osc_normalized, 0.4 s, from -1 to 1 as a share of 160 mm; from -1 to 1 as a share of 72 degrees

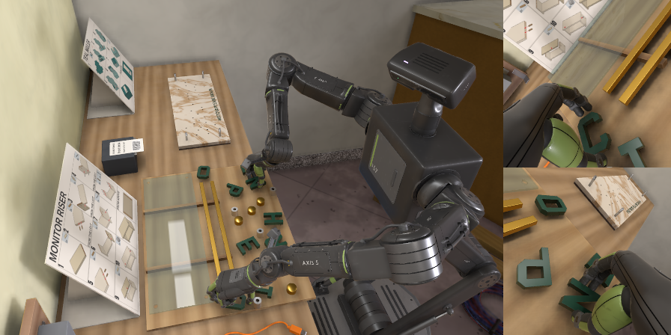R 408 -251 34, 0 0 -100, 30 -95 0, 35, tips 15 21 124, 24 72 126, 6 72 125, -10 42 56, -22 42 51. L 562 176 35, 0 0 -100, -93 37 0, 63, tips 15 -8 124, 24 -86 125, 6 -86 125, -10 -40 66, -21 -39 60. Base. Camera 659 768 984, -17 -74 -65, -98 21 1

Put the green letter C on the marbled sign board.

[0.000, 0.000, 0.000, 0.000, 0.000, 0.000, 0.57, 0.000, 0.000, 0.000, 0.000, 0.000, 0.000, 0.000, 0.000, 0.000, 0.000, 0.000, 0.000, 0.000, 0.000, 0.000, 0.000, 0.000, 0.000, 0.000, 0.000, 0.000, -0.10, 0.000, -0.027, 0.000, 0.000, 0.039, 0.000, 0.000, 0.037, 0.000, 0.000, 0.000, 0.000, 0.000, 0.000, 0.000, 0.000, 0.000, 0.000]
